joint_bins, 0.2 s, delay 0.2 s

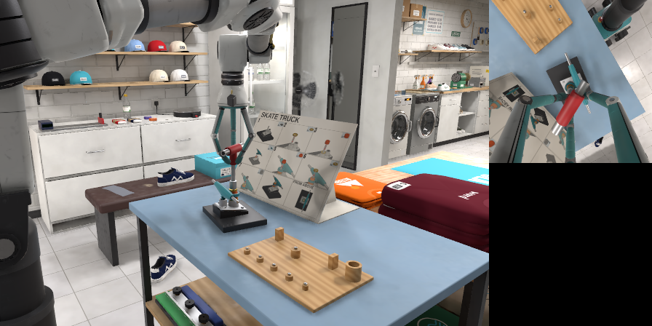R joints 104 -9 -118 55 -60 74 118, 555 193 175, -1 0 -100, -46 89 0, 15, tips 0 -14 199, 12 7 199, -12 7 199. Torso joints 444. Base. Camera 28 -695 437, 52 82 -25, 84 -54 0

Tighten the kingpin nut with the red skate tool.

129 129 131 129 126 131 106 1 128 128 128 128 128 128 128 128 128 128 128 128 128
